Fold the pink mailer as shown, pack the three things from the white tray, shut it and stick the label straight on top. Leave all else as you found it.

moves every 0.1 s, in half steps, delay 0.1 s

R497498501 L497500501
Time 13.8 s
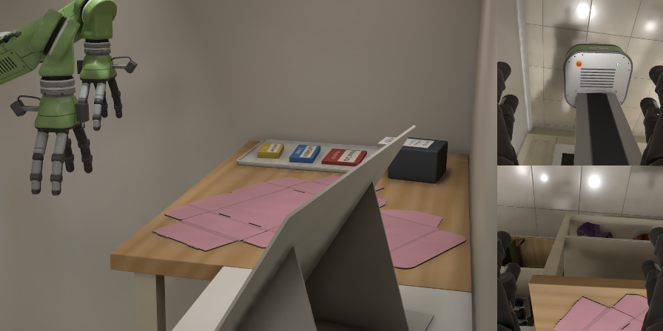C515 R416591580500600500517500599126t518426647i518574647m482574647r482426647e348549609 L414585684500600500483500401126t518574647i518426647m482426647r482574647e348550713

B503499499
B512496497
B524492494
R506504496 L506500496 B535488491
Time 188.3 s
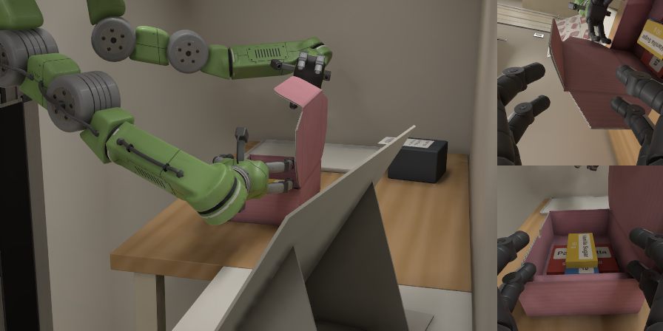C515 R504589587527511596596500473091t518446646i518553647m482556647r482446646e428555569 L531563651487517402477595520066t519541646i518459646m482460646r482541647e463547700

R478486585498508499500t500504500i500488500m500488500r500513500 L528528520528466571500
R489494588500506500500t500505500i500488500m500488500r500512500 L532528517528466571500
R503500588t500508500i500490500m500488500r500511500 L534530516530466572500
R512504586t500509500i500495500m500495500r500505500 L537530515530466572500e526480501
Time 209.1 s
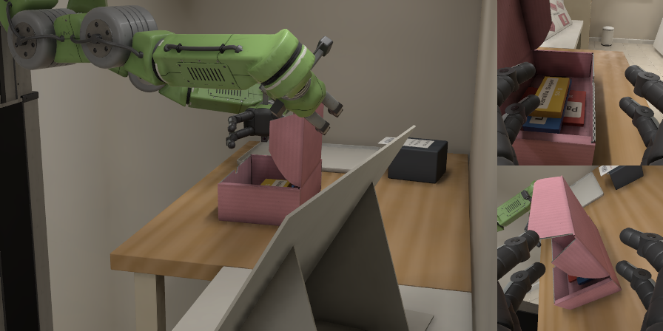C515 R524555570519537591577552463076t518454647i518546646m482546646r482454647e448526557 L505586642482512402402500518085t518550647i518449647m482449647r482551647e441558694

R523486582 L559510544495510502500
R523496591 L563512503492512503500
R522500579 L541512475495508502500
R513500553e506526525 L517510468500504500500e523498493
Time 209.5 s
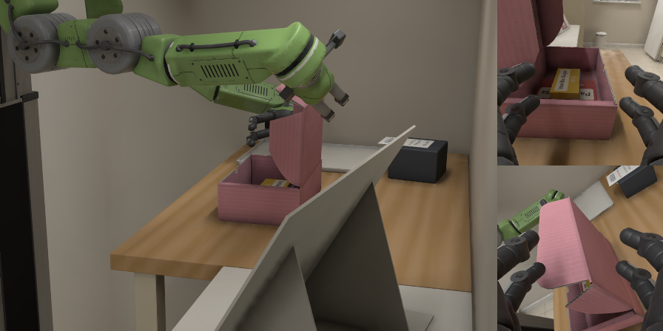C515 R529552587519534592573558463076t518454647i518546646m482546646r482454647e449530564 L516589649475507403403500525085t518550647i518449647m482449647r482551647e459554699

R500498522e504518511
R494498504503500499500e504508502 L496498494e504500497
R496496500
hold
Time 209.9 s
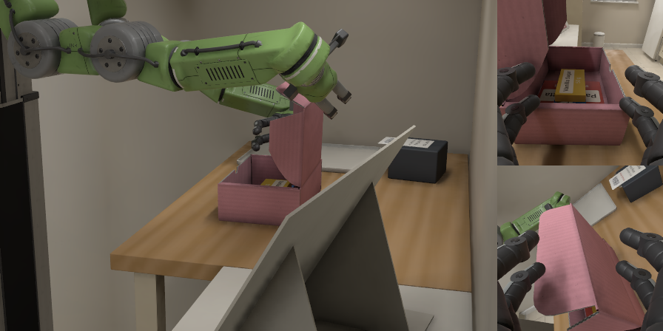C515 R530552591519534592573558464076t518454647i518546646m482546646r482454647e449533568 L517590646474507404403500526085t518550647i518449647m482449647r482551647e463553698

L498500499
L496500494500498500500
L495500491
hold
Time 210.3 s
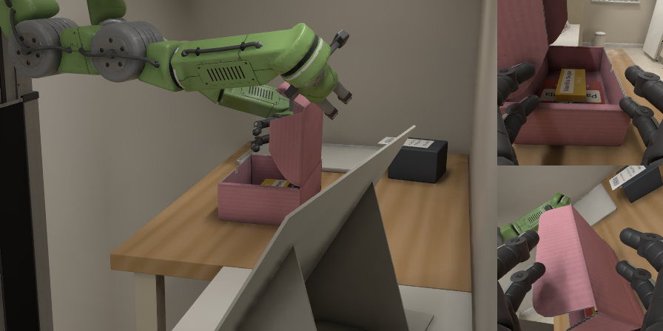C515 R531553592519533592573559464076t518454647i518546646m482546646r482454647e449533568 L517590645475508403403499525085t518550647i518449647m482449647r482551647e462554697

R494502499500498500500 L496502498
R493514501500496500500 L496510500
R479526508500492500500 L497516501
R453530520500482500500 L497516501
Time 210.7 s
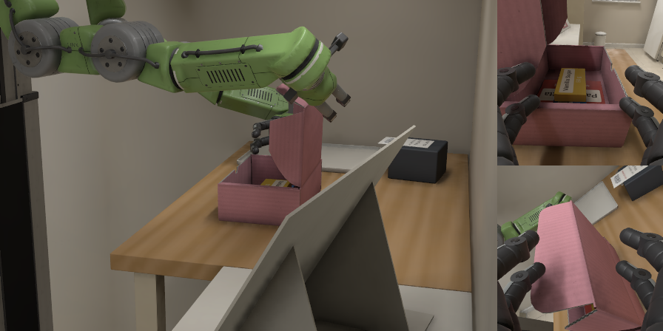C515 R530555592517533593574558466076t518454647i518546646m482546646r482454647e449533567 L516591645475507403403500525085t518550647i518449647m482449647r482551647e462554697

R433534530498476499500 L496516500500500500500
R427540532496476494500 Lm500498499r500498500
R432546527495482482500
R439550522490490464500 Lm500497499r500498500
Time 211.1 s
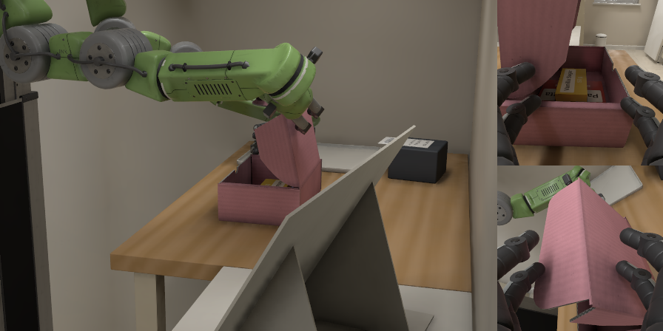C515 R515562597505535594580555476076t518454647i518546646m482546646r482454647e445537571 L517591645475506403403500525085t518550647i518449647m482451647r482552646e463555697

R448552515485496453500
R459554512486498451500 L495516502
R472554509488498456500r500503500 Lm500496500r500497501
R484550506489498466500 Lr500497501
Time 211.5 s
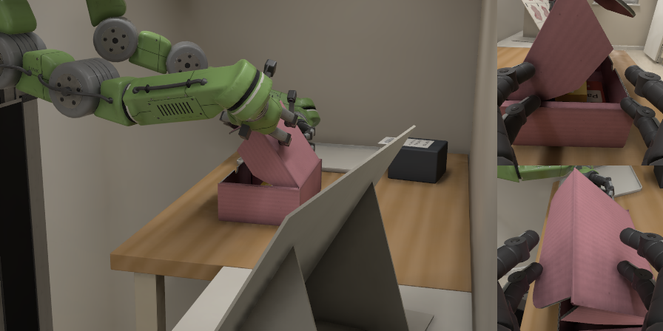C515 R506572600515540590594523474076t518454647i518546646m482547646r482451646e429550577 L517591645475506403403500525085t518550647i518449647m482450646r482552646e464554697

R495544502492500474500r500504500
R497538501495500478500m500498501r500505500
R497534501496500480500r500506500 Lm500496500r500496500
R497530501495500482500
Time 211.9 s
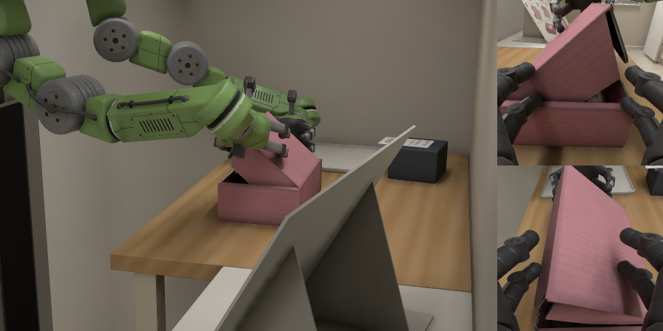C515 R504580600523541588596503474076t518453647i518546646m482547647r482451646e422558580 L517591645475506403403500525085t518550647i518449647m482450647r482552647e464554697

R497522501495500487500r500507500 Lm500495499
R500514500
Rm500498500r500508501
hold
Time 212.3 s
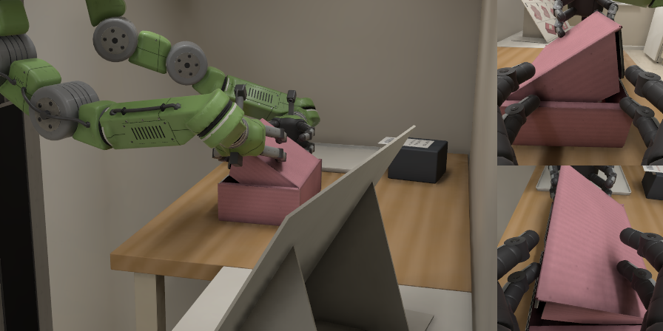C515 R503583601526541588596494474076t518453647i518546646m482547647r482451646e419561581 L517591645475506403403500525085t518550647i518449647m482449646r482551646e464554697

Rr500509500
Lm500495500r500496501
hold
R499510502499500497500m500498500r500508500
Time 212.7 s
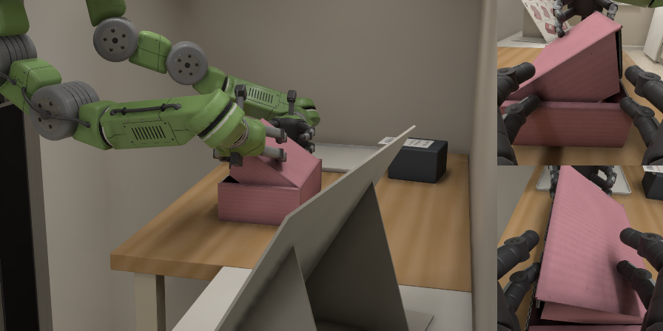C515 R503583601526541588596494474076t518453647i518546646m482547647r482453647e419561581 L517591645475506403403500525085t518550647i518449647m482450647r482551646e464554697

R492518503496500489500
R489520504496500489500
R487518505497500492500
R487518505m500495500 Lr500495500
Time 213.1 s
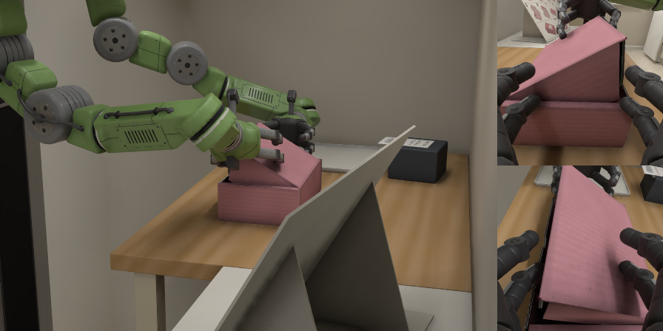C515 R501586601529541587596486475076t518453647i518546646m482549646r482455647e416563583 L517591645475506403403500525085t518550647i518449647m482450647r482551647e464554697

R487516505m500493500r500505500 Lm500494499
R487514505503502508500m500490500
R485512504505500513500m500488501
R487514505504500515500m500486501r500501500
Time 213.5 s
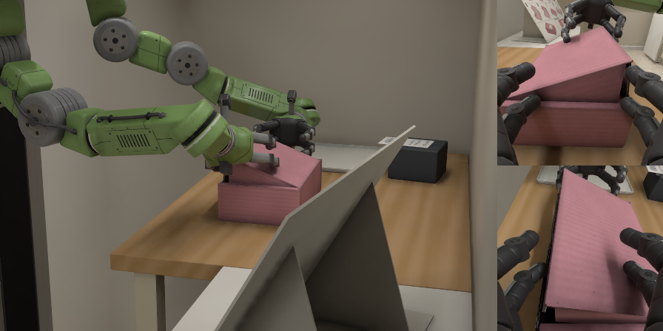C515 R498588602529540587596487474076t518453647i518546646m482553646r482459647e413565584 L517591645475506403403500525085t518550647i518449647m482450647r482552647e464554697

R490514502504500515500m500487501r500496500 Lm500493499
R495516502504500515500m500489500r500495500
R499516502505500513500r500495500 Lr500494500
R502514501502500510500m500495499
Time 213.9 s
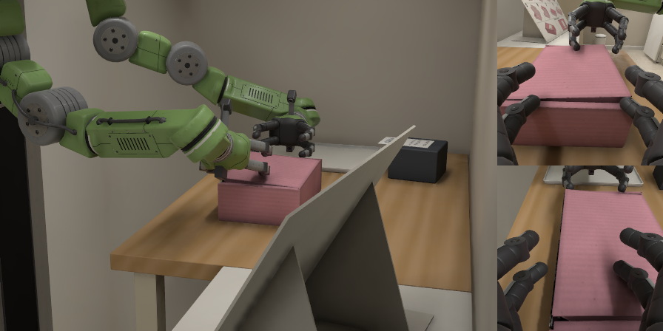C515 R496590602525541588596496474076t518453647i518546646m482542647r482456647e413564584 L517591645475506403403500525085t518550647i518449647m482450647r482551646e464554697

R502512501m500498500
Rm500500499 Lm500493499
Rm500502500
Rm500503500 Lr500494501
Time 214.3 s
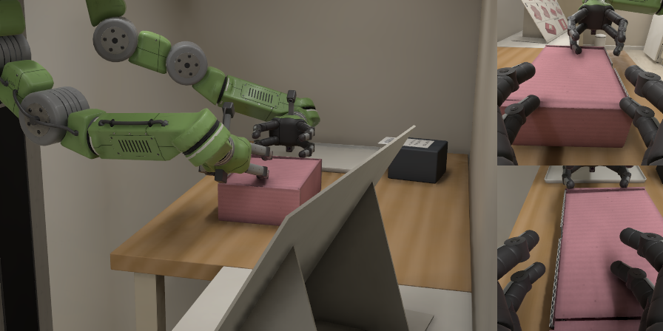C515 R496592603524541588597499474076t518453647i518546646m482540646r482454647e414564584 L517591645475506403403500525085t518550647i518449647m482449646r482551646e464554697

Rm500504501
Rm500505501 Lt500499500i500501500m500496500
R504488497m500506501 L499502506504498495500t500494500i500507500m500506500r500491500
R506468496496500503500t500501500i500499500m500499501r500501500e506494496 L502482514508496493500t500488500i500512500m500512500r500488500
R516454490485498508500t500507500i500493500m500491500r500506500e521484492 L513472524515486478500i500512500m500512500r500489500
R521458483469496514500t500512500i500488500m500489500r500511500 L519470534524478463500i500512500m500512500r500489500
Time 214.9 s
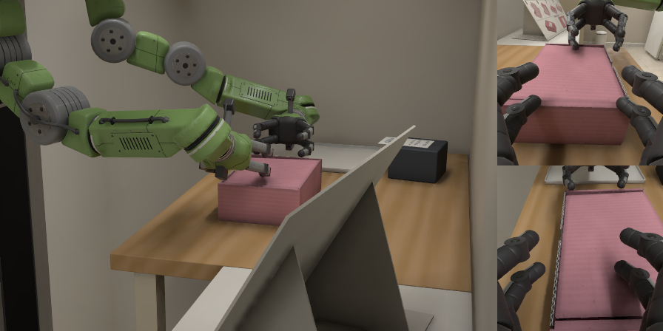C515 R497589602524542588596500474076t518453647i518546646m482544647r482454647e414564584 L517590646476509403403501524073t518545647i518455647m482453647r482544647e461554698

R524466478458494518500t500512500i500488500m500488500r500512500 L520478541532472451500t500495500i500512500m500512500r500488500
R527476475452494522500t500512500i500488500m500488500r500512500 L525482541534468447500t500491500i500512500m500512500r500488500e423524499
R533482472449494524500t500512500i500488500m500487500r500512500 L528488538535468446500t500488500i500511500m500512500r500489500e424526493
R536488471447494523500t500513500i500488500m500487500r500513500 L531492537534468447500t500489500i500505500m500505500r500495500e427524490
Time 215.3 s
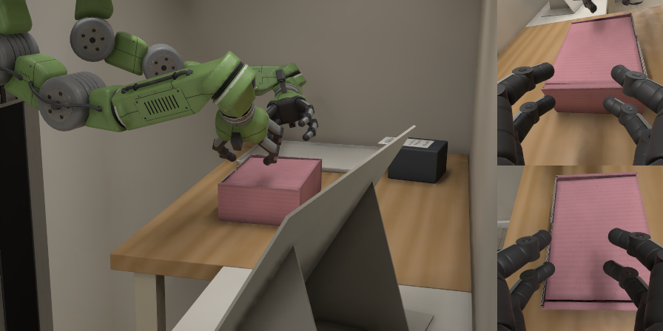C515 R502583597514567573597505477050t518467647i518533647m482530647r482466647e424556582 L523586654502534406404528508050t518535647i518469647m482468647r482531647e446557698

R536488471445492523500t500513500i500488500m500488500r500513500e569428508 L535492539534468447500t500495500i500504500m500505500r500496500e433526488
R535488472445492523500t500506500i500489500m500494500r500512500e567422517 L538496540534468447500i500503499m500503499r500496499e437528488
R529488476452494522500t500506499i500495500m500496499r500506499e559428519 L550500544532470451500t500495499i500510498m500510498r500490498e456524490
R522492482461496517500i500495500r500505500e547448518 L562506547530472455500t500499500i500501500m500501500r500499500e478518494
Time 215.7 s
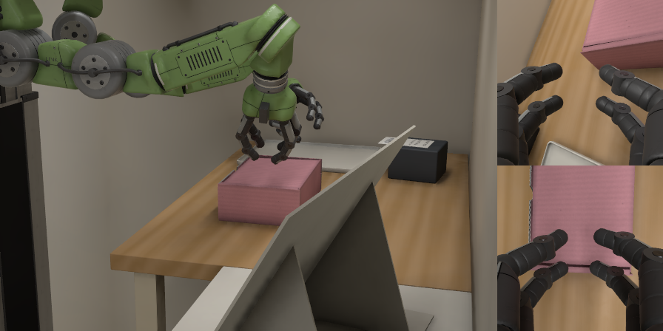C515 R510581590497591542597513479021t518482647i518519647m482517647r482481647e439541583 L532585663539549422421561500033t518525647i518476647m482475646r482524647e432562695

R512494488476498509500t500505499i500496499m500493498r500505498e529470514 L574510549527474457500t500499500i500498501e492512498
R504498495488498503500t500500501i500499500m500499500r500501500 L582514550527474457500
Rt500500501i500499500 L587518550526474459500
Rr500499501 L587516550526474459500
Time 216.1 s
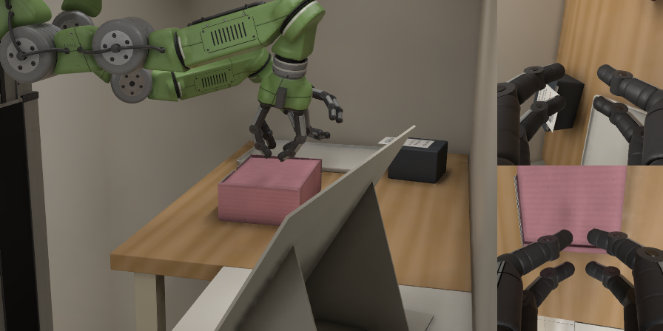C515 R514580587489596524596517478012t518486646i518515646m482512646r482486646e445533586 L548587674567547443444583503030t518524646i518477647m482477646r482523646e430565695

L578516546524476463500r500501500
L562512536521480470500
L539510521513486482500
L514506507
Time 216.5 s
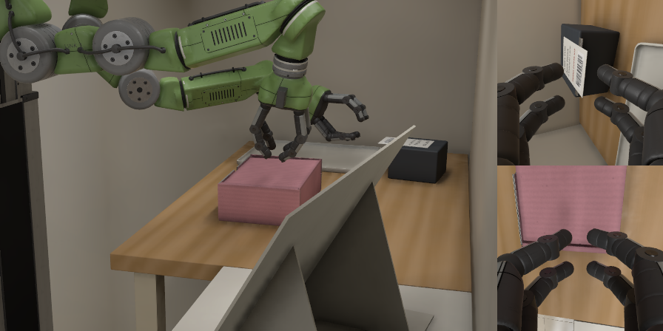C515 R514580587489597523596516478013t518485647i518515647m482514646r482485647e445533586 L565590685585536462466593512031t518524646i518476647m482476646r482524647e435568695

L500502500
hold
hold
hold
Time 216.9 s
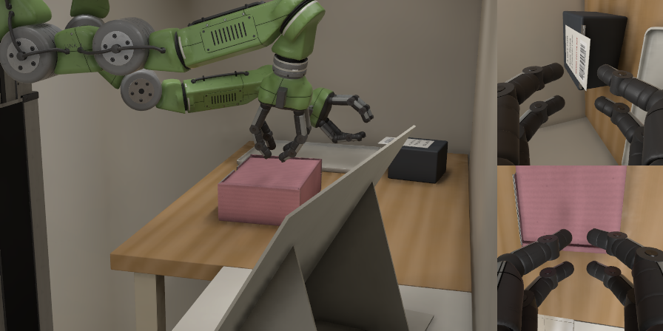C515 R514580587489597523596516478013t518485647i518515647m482514646r482485647e445533586 L567590686587534466468594513031t518524646i518476647m482476646r482524647e436569695

L499500497
R496500498 L500500496
L497500496
hold
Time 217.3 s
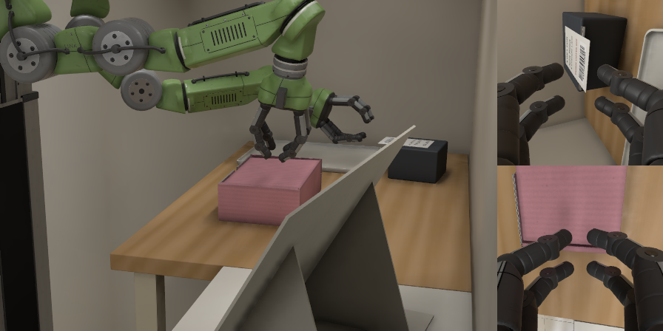C515 R513580587489597523596516479013t518485647i518515647m482514646r482485647e445533586 L567591686587534466468594513031t518524646i518476647m482476646r482524647e436569695

R498498499
hold
L501502498499500497500
L507510494495502491500
L514520493492504485500
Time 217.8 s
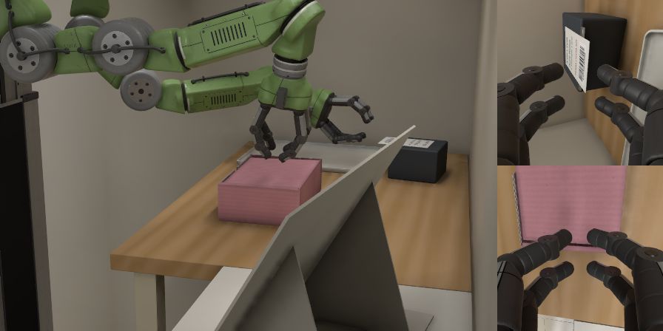C515 R514580587489597523596516479013t518485647i518515647m482514646r482485647e445533586 L567591686588534466469594512031t518524646i518476647m482476646r482524647e436569695

L521526492492506480500
L526528492492506479500
L529520490493504483500
L530512488494502488500
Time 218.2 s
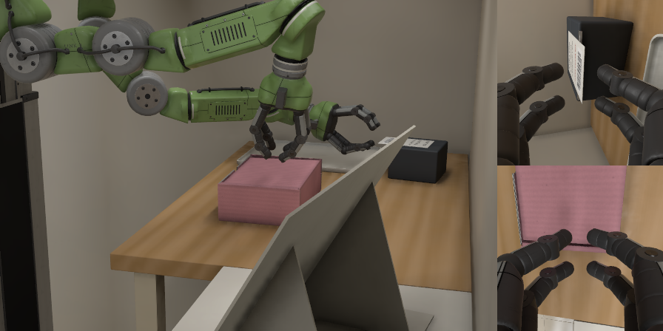C515 R514580587489597523596516478013t518485647i518515647m482514646r482485647e445533586 L572596684590520461482598508031t518524646i518476647m482476646r482524647e440572696

L527502486
L517500488499500497500
L506498492
L499500497
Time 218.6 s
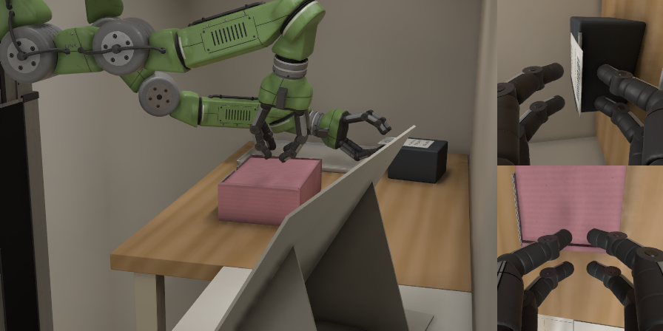C515 R514580587489597523596516478013t518485647i518515647m482514646r482485647e445533586 L578597681590514459487599505031t518524646i518476647m482476646r482524647e446572696

hold
Lt500497500i500504500m500503500r500496500
Lt500495500i500505500m500505500r500495500
Li500505500r500495500
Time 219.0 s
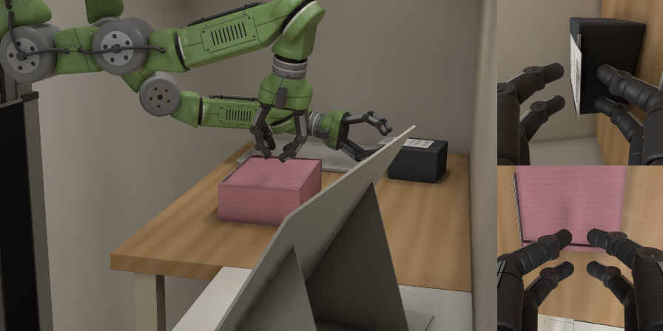C515 R514580587489597523596516479013t518485647i518515647m482514646r482485647e445533586 L578598681590514459487599505028t518522646i518478647m482478646r482522647e446572696

Lt500495500i500506500m500505500r500495500
Lt500496500i500505500m500505500r500495500
Lt500496500i500506500r500495500
Lt500496500i500506500m500505500r500495500
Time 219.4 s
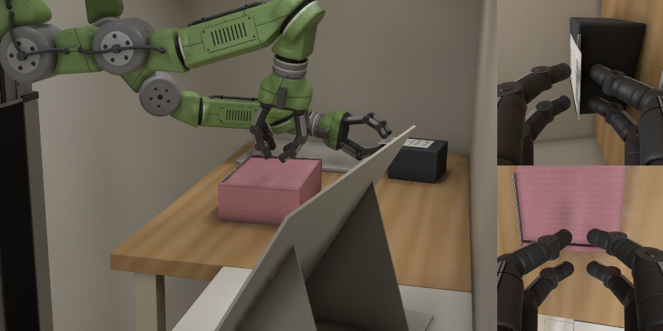C515 R514580587489597523596516478013t518485647i518515647m482514646r482485647e445533586 L578598681590514459487599505016t518516646i518484647m482483646r482516647e446572696

Lt500496500i500506500m500505500r500495500
Lt500496500i500506500m500505500r500495500
Lt500496500i500506500m500505500r500495500
Lt500496500i500506500m500505500r500495500
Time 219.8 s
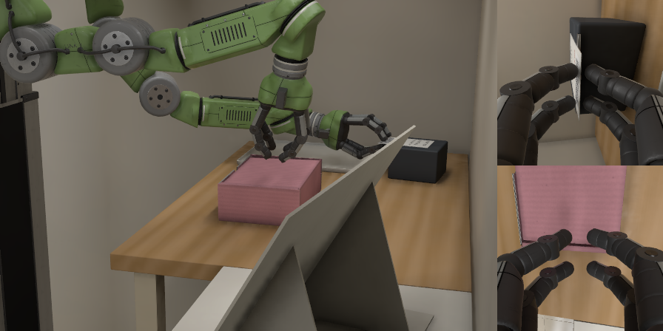C515 R514580587489597523596516479013t518485647i518515647m482514646r482485647e445533586 L578598681590514459487599505004t518511646i518491647m482489647r482511647e446572696

Lt500496500i500501499m500505500r500495500
Lt500496500m500505500r500495500
Lt500499500i500505498m500502499r500497499
L496492500t500495497i500513495m500509495r500490495
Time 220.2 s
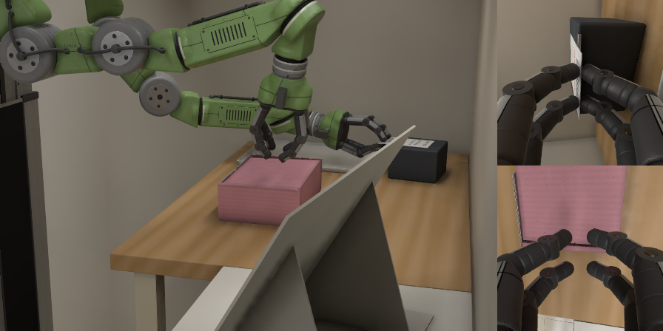C515 R513580587489597523596516479013t518485647i518515647m482514646r482485647e445533586 L578598681590514459487599505000t518507647i518492647m482492647r482507647e446572696

L489478504t500490494i500520491m500517491r500484491
L475460510t500487493i500522489m500519490r500480489
L455440521
L450434521i500519490r500482491
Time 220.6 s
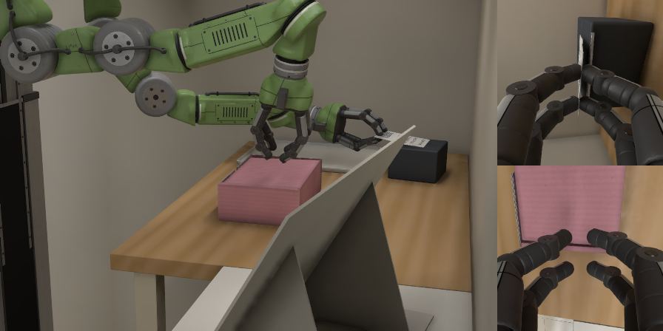C515 R514580587489597523596516479013t518485647i518515647m482514646r482485647e445533586 L575592683590514459487599506000t518507646i518495646m482494646r482505646e443573696

L467458513
hold
hold
hold
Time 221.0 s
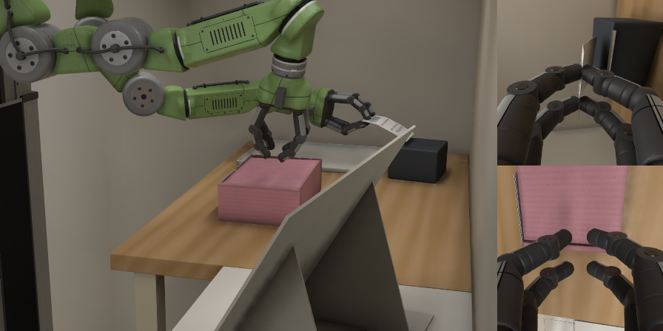C515 R513580587489597523596516479013t518485647i518515647m482514646r482485647e445533586 L569585685590514459487599506000t518507646i518496646m482494646r482505646e437572696

hold
hold
L495494502
hold
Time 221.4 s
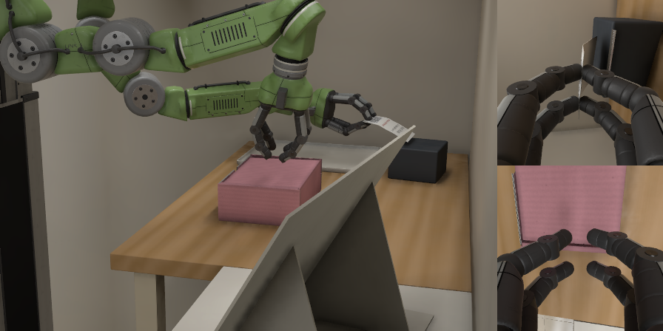C515 R514580587489597523596516478013t518485647i518515647m482514646r482485647e445533586 L570585685590514459487599505000t518507646i518496646m482494646r482505646e437572696

hold
L498498499
hold
hold
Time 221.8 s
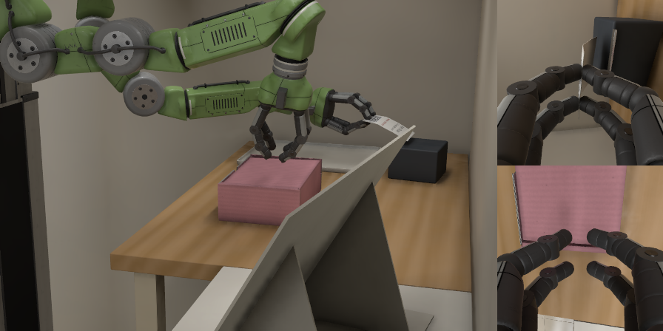C515 R514580587489597523596516479013t518485647i518515647m482514646r482485647e445533586 L569585685590514459487599505000t518507646i518496646m482494646r482505646e437572696

L493492481503498504500
L489482457506494512500
L484470426508490521500
L479460404510488529500
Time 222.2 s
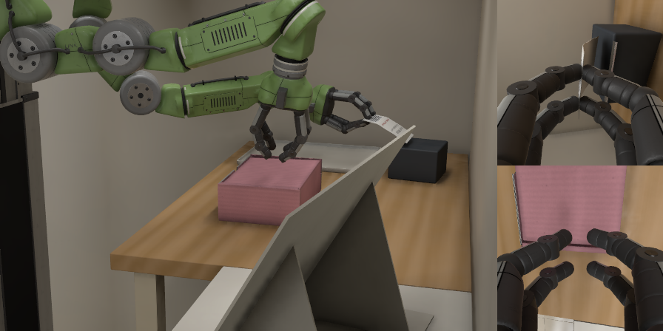C515 R514580587489597523596516478013t518485647i518515647m482514646r482485647e445533586 L568583679590520462481598507000t518507646i518496646m482494646r482505646e435571695

L476456393511488532500
L475458395512486530500
L466464404509486527500
L452472411508490521500
